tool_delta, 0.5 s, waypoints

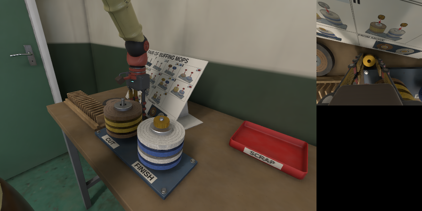R -74 317 563, 0 100 0, 74 0 -67, 38. Base. Camera 344, 2 44 90, 100 -4 0

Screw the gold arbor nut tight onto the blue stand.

R497502427500500422490
